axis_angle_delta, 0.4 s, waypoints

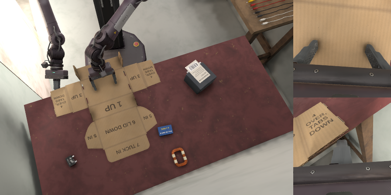R 511 -319 790, 89 -14 -44, -27 -94 -23, 0. L 520 -54 838, 37 8 -92, 22 -98 0, 100. Base. Camera 1031 51 1975, -34 8 -94, 15 99 3

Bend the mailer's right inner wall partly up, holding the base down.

right position: -0.1 0.3 2.0; rotation: 0.21 0.32 0.92 0.3; gripper: 0.0
left position: -0.2 0.2 -0.8; rotation: 0.17 0.96 0.24 0.4; gripper: 10.0
base: 0.0 0.0 0.0
